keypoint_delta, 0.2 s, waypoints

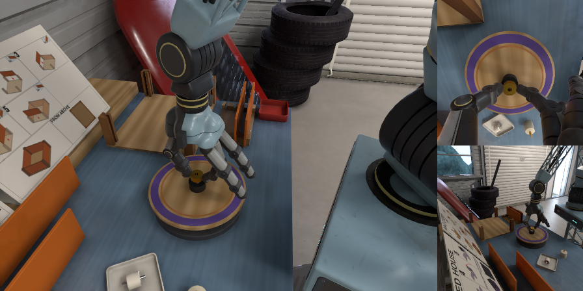R -48 457 458, 0 100 0, 94 0 -33, 24, tips 0 -26 176, 30 116 164, 0 22 178, -30 113 167. Camera 1383, 0 64 77, 100 0 0

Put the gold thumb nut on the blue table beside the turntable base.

R500499500512500483488500517t500508498i500492505m500487496r500494504
